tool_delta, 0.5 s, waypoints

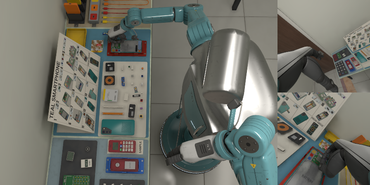R -171 1434 762, 0 99 -12, -100 0 3, 0, tips 18 38 107, 19 52 108, 7 43 74. L 111 813 99, 0 100 0, 97 0 24, 96, tips 15 12 123, 21 -106 124, 4 -106 125. Base. Camera 2296, -3 95 32, 100 4 0

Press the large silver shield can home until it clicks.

R504501505t500503499i501497499m500500497 L500500500
